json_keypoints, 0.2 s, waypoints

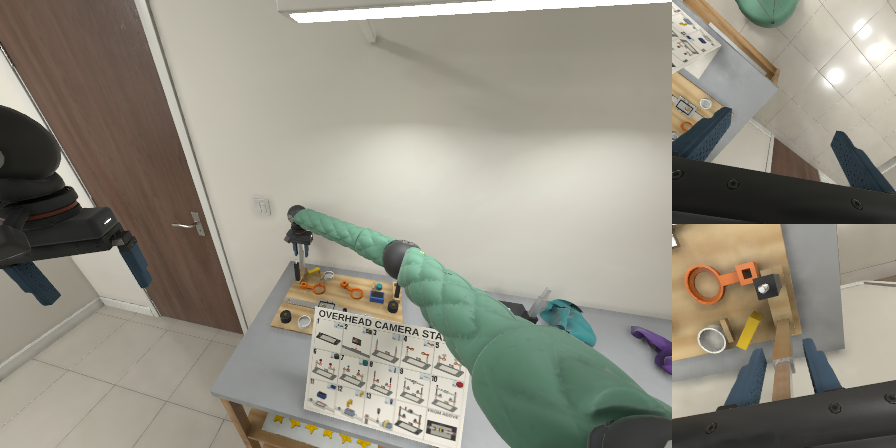R 1017 -116 134, 0 0 -100, 49 87 -1, 41. L 499 255 538, 0 0 -100, 0 100 0, 110. Base. Camera 153 -23 797, 83 -25 -50, -29 -96 0
{"right": {"points": [1017.2, -115.1, 253.7, 1001.7, -142.3, 133.9, 1032.0, -89.0, 133.5]}, "left": {"points": [499.5, 254.6, 657.6, 499.2, 319.7, 537.6, 499.3, 189.7, 537.6]}, "base": [0.0, 0.0, 0.000]}

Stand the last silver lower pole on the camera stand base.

{"right": {"points": [1016.7, -115.3, 254.0, 1011.0, -125.2, 134.1, 1021.6, -106.7, 134.0]}, "left": {"points": [499.7, 255.0, 657.4, 499.5, 320.1, 537.5, 499.5, 190.1, 537.4]}, "base": [0.3, -0.2, 0.000]}
